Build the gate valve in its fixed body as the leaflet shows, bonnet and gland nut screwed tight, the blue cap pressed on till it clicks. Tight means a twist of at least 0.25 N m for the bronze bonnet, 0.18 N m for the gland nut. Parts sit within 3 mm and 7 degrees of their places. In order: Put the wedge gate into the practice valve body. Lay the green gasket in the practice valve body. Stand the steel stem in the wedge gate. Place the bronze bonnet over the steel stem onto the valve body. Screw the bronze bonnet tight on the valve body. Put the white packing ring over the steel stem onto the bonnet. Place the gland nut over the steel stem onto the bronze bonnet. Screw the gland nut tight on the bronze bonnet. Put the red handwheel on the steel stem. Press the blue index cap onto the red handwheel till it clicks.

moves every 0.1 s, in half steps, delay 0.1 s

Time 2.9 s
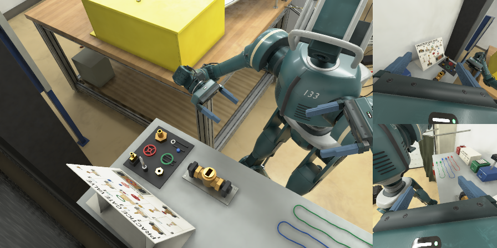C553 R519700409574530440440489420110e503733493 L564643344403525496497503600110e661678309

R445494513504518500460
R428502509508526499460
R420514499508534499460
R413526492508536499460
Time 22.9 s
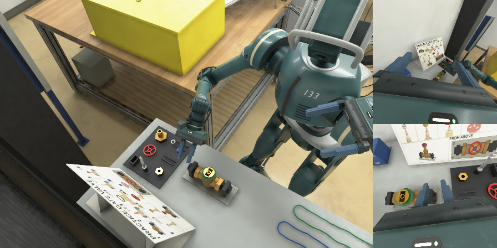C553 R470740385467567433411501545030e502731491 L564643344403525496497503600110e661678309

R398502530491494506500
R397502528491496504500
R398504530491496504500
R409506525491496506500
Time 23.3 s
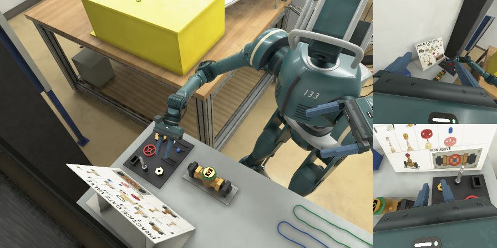C553 R447741391468561428409501542030e500727494 L564643344403525496497503600110e661678309

R425510521493496505500
R454520514
R481526506
R496520501
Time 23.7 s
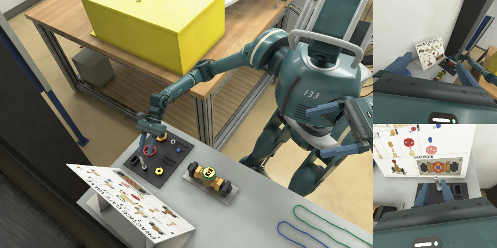C553 R434743395468557424408500539030e499726493 L564643344403525496497503600110e661678309

R500508500
hold
hold
R494512485
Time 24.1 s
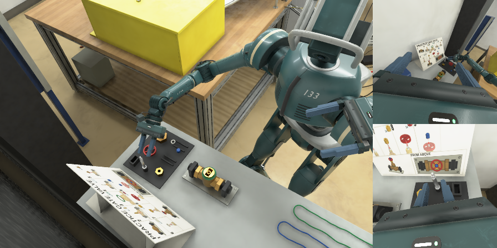C553 R434746395468557425408500539030e499727492 L564643344403525496497503600110e661678309

R489522472
R487526468
R490524474
R494514485
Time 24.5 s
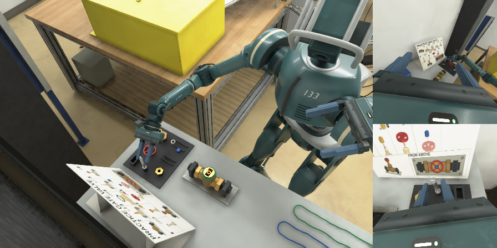C553 R432751389468557425408501539030e499729486 L564643344403525496497503600110e661678309

R496504495501500502500
hold
R500500500500500500470
hold
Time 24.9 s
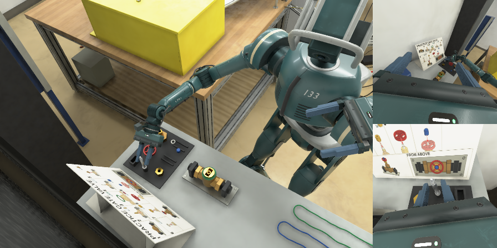C553 R431751388468557425408500539029e498729485 L564643344403525496497503600110e661678309

hold
hold
hold
hold
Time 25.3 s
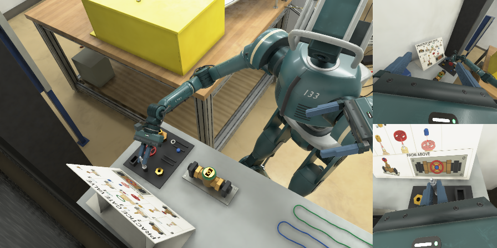C553 R431751388468557425408500539011e498729485 L564643344403525496497503600110e661678309

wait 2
R500478500
R504458499
R517446495
R539450489
